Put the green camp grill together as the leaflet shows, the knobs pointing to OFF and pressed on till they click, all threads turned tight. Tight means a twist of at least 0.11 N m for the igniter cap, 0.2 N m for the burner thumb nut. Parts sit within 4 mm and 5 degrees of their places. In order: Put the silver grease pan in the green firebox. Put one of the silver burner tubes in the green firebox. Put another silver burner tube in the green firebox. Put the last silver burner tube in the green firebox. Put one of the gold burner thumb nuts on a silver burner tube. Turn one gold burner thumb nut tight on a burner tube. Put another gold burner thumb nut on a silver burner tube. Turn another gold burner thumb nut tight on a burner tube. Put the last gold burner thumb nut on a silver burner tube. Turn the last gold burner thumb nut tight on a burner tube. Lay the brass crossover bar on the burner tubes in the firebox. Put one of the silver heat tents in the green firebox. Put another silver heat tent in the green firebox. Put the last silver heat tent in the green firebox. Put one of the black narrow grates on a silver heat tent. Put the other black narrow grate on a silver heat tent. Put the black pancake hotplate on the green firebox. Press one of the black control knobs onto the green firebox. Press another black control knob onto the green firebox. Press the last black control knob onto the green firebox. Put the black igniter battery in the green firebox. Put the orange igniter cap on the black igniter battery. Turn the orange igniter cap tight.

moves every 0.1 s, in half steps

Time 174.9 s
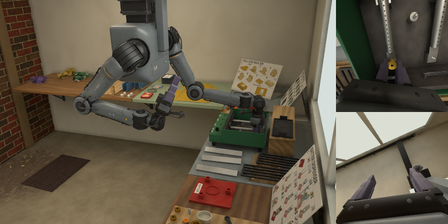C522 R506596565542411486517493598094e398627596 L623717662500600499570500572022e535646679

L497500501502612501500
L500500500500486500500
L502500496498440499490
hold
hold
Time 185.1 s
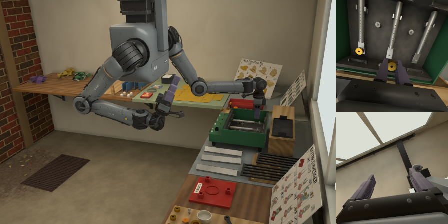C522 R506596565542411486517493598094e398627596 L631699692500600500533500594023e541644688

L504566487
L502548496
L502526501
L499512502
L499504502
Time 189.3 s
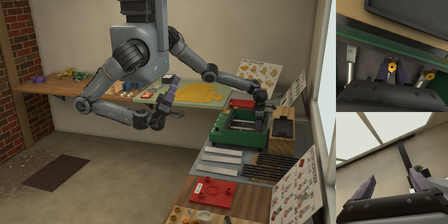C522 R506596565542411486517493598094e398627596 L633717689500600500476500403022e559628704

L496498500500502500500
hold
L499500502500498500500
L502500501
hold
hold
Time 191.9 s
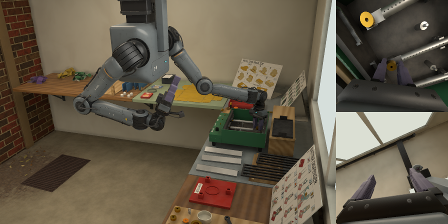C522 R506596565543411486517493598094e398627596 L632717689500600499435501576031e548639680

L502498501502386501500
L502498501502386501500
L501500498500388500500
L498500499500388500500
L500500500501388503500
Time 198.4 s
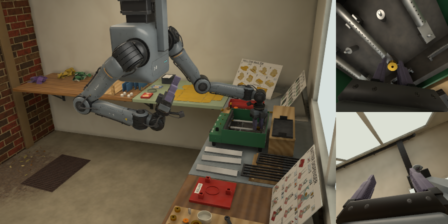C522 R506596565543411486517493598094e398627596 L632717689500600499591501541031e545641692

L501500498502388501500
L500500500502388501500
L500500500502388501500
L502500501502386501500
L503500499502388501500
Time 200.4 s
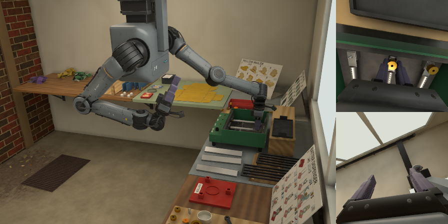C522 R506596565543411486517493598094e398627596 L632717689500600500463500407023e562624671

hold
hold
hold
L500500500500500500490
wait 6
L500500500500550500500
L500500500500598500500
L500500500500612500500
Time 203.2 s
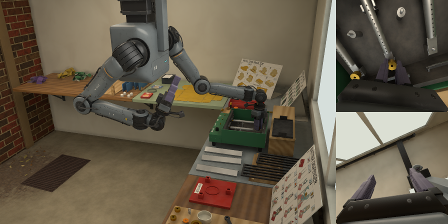C522 R506596565542411486517493598094e398627596 L633717689500600499584500553022e544641689

L497500501500614500500
L497500501500614500500
L497498501500614500500e515490525
L497498501500612500500
L499498502500614500500
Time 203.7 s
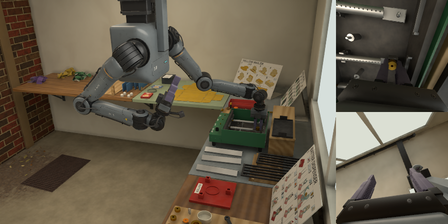C522 R506596565542411486517493598094e398627596 L632717689500600500586500449022e549638696

L499498502500614500500
L499498502498614499500
L499498502498614499500e523474522
L500498500498614499500
L500498500498604499510
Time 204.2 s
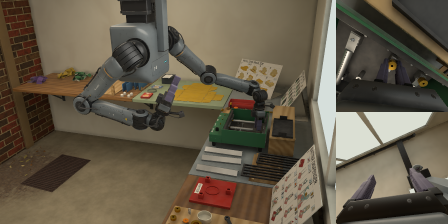C522 R506596565543411486517493598094e398627596 L632717689500600500495500400022e556630703

L500498500498564499509
L500498500500522500500
hold
hold
hold
L500500500
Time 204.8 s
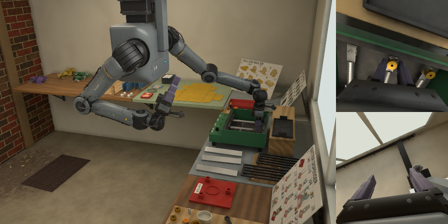C522 R506596565543411486517493598094e398627596 L632717689500600500476500403031e558628704

L500500500
hold
hold
L500500500500452500500
L500500500500404500500e477526487
L499500497500388500500
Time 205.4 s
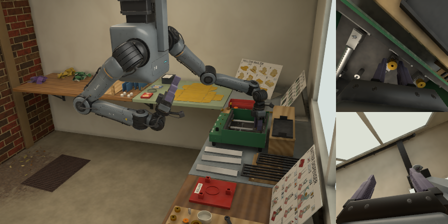C522 R506596565543411486517493598094e398627596 L632717689500600500523500403031e556631703

L500500500500386500500
L502500501500386500500
L500502500500386500500e469530472
L498500499502388501500
L498500499502388501500
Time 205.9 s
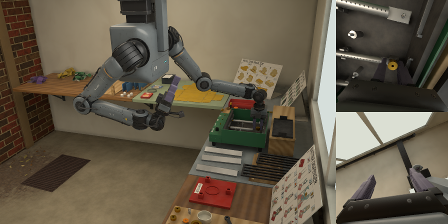C522 R506596565543411486517493598094e398627596 L632717689499600499597500477031e548638696

L502500501500388500500
L500500500500388500500
L498500499502388501500
L501500498502388501500
L502500501502386501500
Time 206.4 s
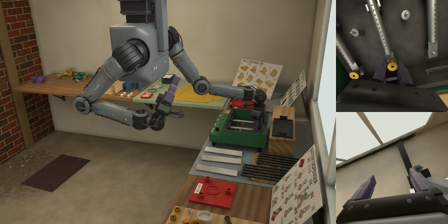C522 R506596565543411486517493598094e398627596 L632717689500600499565501576031e544642689

L502500501502386501500
L500500500502388501500
L501500498502388501500
L500500500502388501500
L500500500500386500500
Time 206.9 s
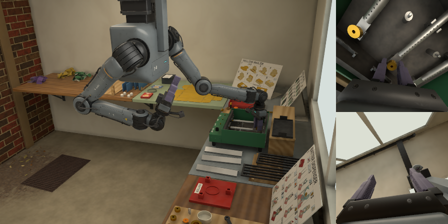C522 R506596565543411486517493598094e398627596 L632717689499600499463501593031e546640683

L500500500500386500500e524482469
L500498500502388501500
L502498501502388501500
L499500502502386501500
L500500500502388501500
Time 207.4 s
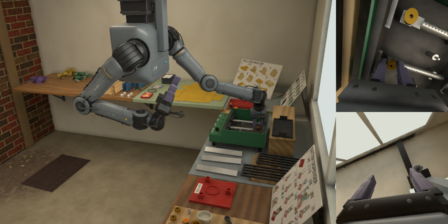C522 R506596565543411486517493598094e398627596 L632717689500600499400500509031e553634675

L500500500502388501500
L500500500500388500500
L500500500500388500500
L500498500499388502500
L501498498499396502484
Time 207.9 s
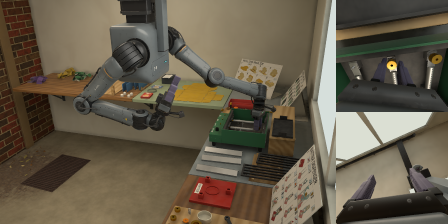C522 R506596565543411486517493598094e398627596 L632717689500600499446499416031e561626671

L500500500502436501500
L500500500502478501500
hold
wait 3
L500500500500502500490
hold
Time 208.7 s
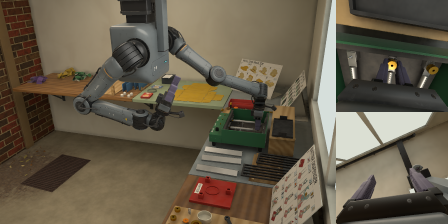C522 R506596565543411486517493598094e398627596 L632717689500600500462500408023e563623671

hold
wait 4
L500500500500548500500
L500500500500596500500
L500500500498612499500e471532508
L500500500498614499500
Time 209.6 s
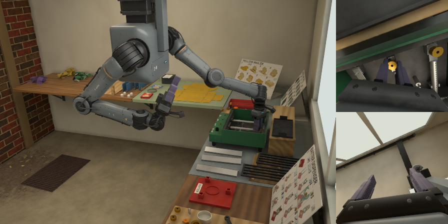C522 R506596565543411486517493598094e398627596 L632717689500600500424500435023e559627672

L498500499500614500500
L498500499500614500500
L498500499500614500500
L498500499500614500500
L498500499498612499500
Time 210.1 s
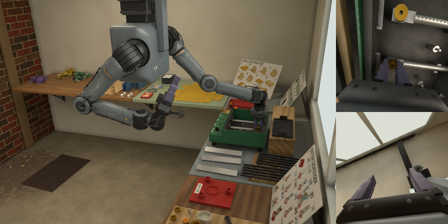C522 R506596565542411486517493598094e398627596 L633717689500600500412500548022e552635677

L496500498498614499500
L496500498500614500500
L496500498500614500500
L496500500500614500500
L496500500500614500500
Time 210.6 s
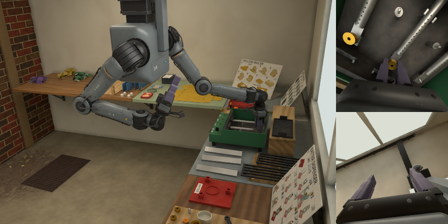C522 R506596565542411486517493598094e398627596 L633717689500600500502500600022e545641684

L496500500500614500500
L496500500500614500500
L496500500500614500500
L497500501500612500500
L497500501500612500500
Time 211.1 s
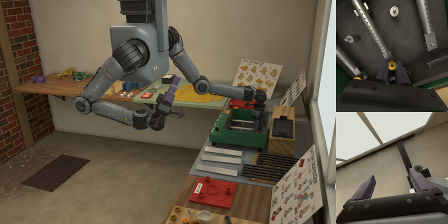C522 R506596565542411486517493598094e398627596 L633717689500600500590500544022e545641690

L497500501500614500500
L497500501500614500500
L497500501500614500500
L499500502500614500500
L499498502500614500500e523478527
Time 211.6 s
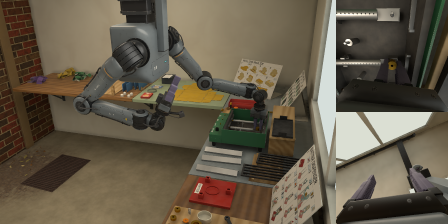C522 R506596565543411486517493598094e398627596 L632717689500600500580500440022e551636698

L499498502498614499500
L499498502498614499500
L500498500498614499500
L500498500498606499510
L500498500498564499509
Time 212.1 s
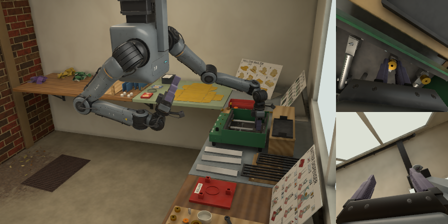C522 R506596565543411486517493598094e398627596 L632717689500600500485500401022e558629704

L500498500500520500500
L500498500500502500500
hold
hold
L500500500
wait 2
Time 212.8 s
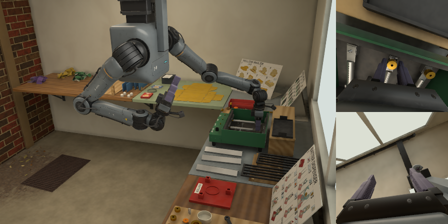C522 R506596565543411486517493598094e398627596 L632717689500600500477500403031e558628704

hold
L500500500500452500500e486514493
L500500500500404500500
L498502499500388500500
L502500501500386500500e470532479
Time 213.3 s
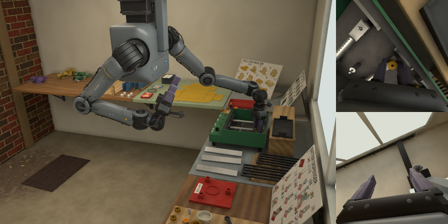C522 R506596565543411486517493598094e398627596 L632717689500600500544500410031e555632702

L501500498500386500500
L496502498500388500500
L500500500500388500500
L502500501502388501500
L501500498502386501500
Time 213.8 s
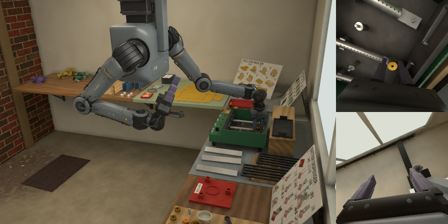C522 R506596565542411486517493598094e398627596 L632717689500600500600500498031e547639695

L501500498500386500500
L500500500500388500500
L500500500502388501500
L500500500502388501500
L500498500502388501500
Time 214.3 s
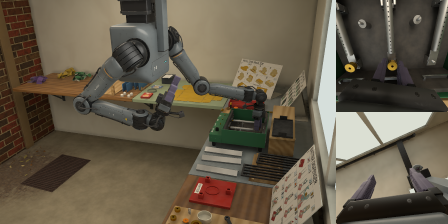C522 R506596565543411486517493598094e398627596 L632717689500600499547501588031e544642688

L501500503502388501500
L500500500500388500500
L500500500500388500500e515488469
L501500498502388501500
L503500499502386501500
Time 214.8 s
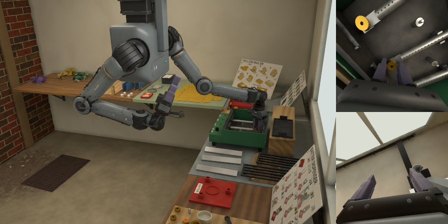C522 R506596565543411486517493598094e398627596 L632717689500600499443501582031e547639681

L499500502502388501500
L499500502502388501500
L500498500500388500500
L501498498500388500500
L500500500501386503500
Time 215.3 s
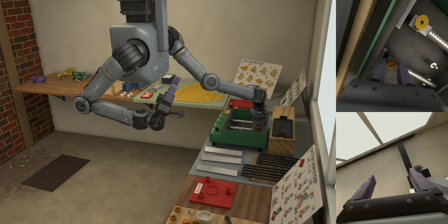C522 R506596565543411486517493598094e398627596 L632717689500600499401500487031e555632673

L500500500501386503500
L502500501500388500500
L500500500500388500500
L498500499502396501484
L500498500502436501500
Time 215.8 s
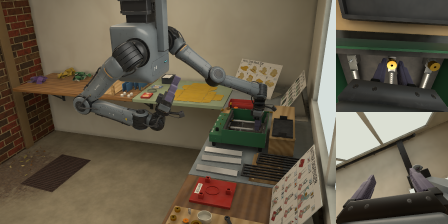C522 R506596565543411486517493598094e398627596 L632717689500600500458500409031e562624670

L500500500500478500500
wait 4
L500500500500500500490
hold
hold
L500500500500550500500
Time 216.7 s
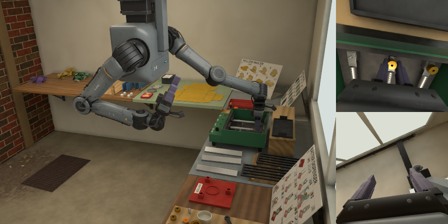C522 R506596565543411486517493598094e398627596 L632717689500600500462500407023e563623670

L500500500500598500500e480526506
L500500500500612500500
L500500500500614500500
L498500499500614500500
L498500499500614500500
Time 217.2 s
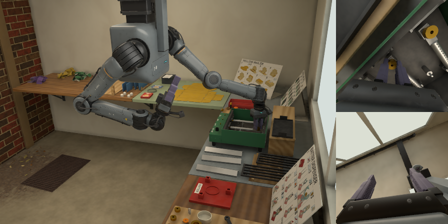C522 R506596565542411486517493598094e398627596 L633717689500600500401500484022e557631673

L498500499500614500500
L498500499500612500500
L496500498500614500500
L496500498498614499500
L496500498500614500500
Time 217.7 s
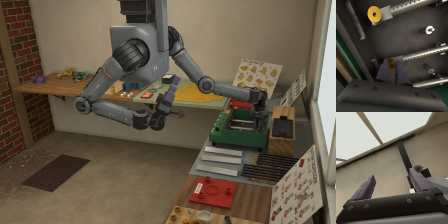C522 R506596565542411486517493598094e398627596 L633717689500600500441500580022e549638679

L496500498500614500500
L496500500500614500500
L496500500500614500500
L496500500500614500500
L496500500500614500500
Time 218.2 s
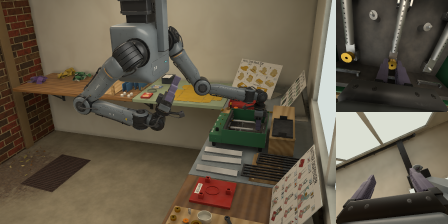C522 R506596565542411486517493598094e398627596 L633717689500600499544500590022e544642686

L495500502500614500500
L495500502502610501500
L500500500500480500500
L502500496498436499490
hold
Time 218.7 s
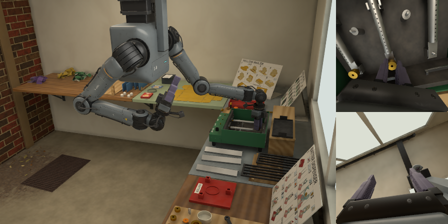C522 R506596565543411486517493598094e398627596 L632717689501600499571500570022e544642688

hold
hold
L501500498500540500500
L501500498500578500500
L500500500500586500500
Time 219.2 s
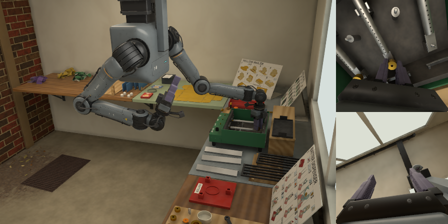C522 R506596565543411486517493598094e398627596 L633717689500600499588500548024e545642690

L500500500500576500500
L500500500500560500500
L500500500499542497510
L500500500498522499508
hold
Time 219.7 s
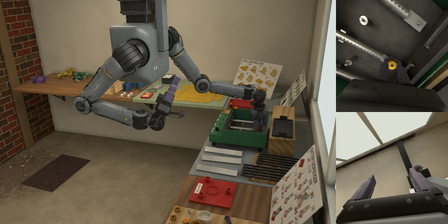C522 R506596565543411486517493598094e398627596 L633717689501600499600499501022e546640693

hold
hold
hold
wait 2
L500492500501478498500
L500482500501454498500
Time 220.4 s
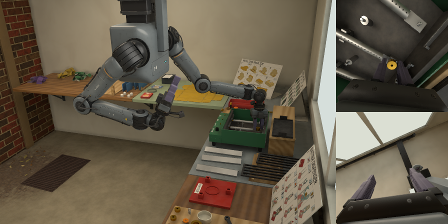C522 R506596565543411486517493598094e398627596 L633716689501600499600499506031e546641693

L498472499500432500500
L500466500500414500500
L502462501500404500500
L500462500500404500506
L500456500500414500500
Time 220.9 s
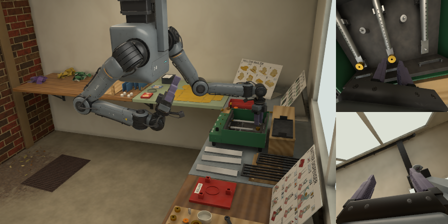C522 R506596565543411486517493598094e398627596 L633707689502600500564499577031e542643688

L501454507498432499500
L509464540493476492500
L518476573486520482500
L521484590484538477500
L521486590484542477500
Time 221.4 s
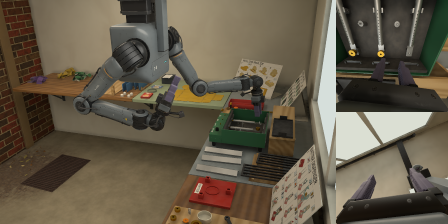C522 R506596565543411486517493598094e398627596 L636698703512599490553502585037e541644688

L521486586484540477500
L519486580485536480500
L513490564488528483500
L510492545493520488500
L503496521496510494500
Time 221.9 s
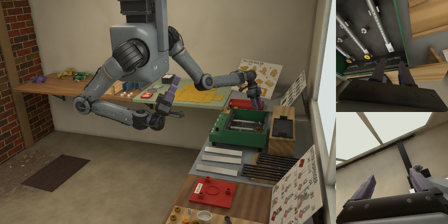C522 R506596565543411486517493598094e397627596 L640695722524593472576500564037e549638693

hold
hold
hold
B500500501
B502501507
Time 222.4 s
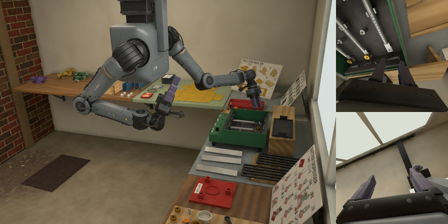C522 R507596565543411486516493598094e398627596 L640695723524593472577499564037e550638693

B506504520
B510507534
L503498504 B513510547
B516513557
B518514564
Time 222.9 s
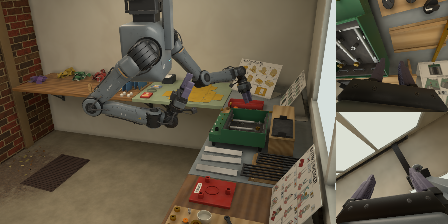C522 R525596575544411493500493600094e411627588 L631695753529593476565499576037e547638707

B520515569
B520515572
B520515571
B518515566
B516513559
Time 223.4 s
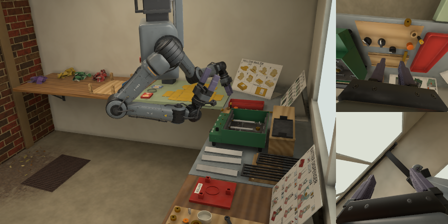C522 R551596598544410505473493596094e437627580 L606695797534593485543499590037e537638730

B514510550
B511508539
B507505525
B503502511
hold
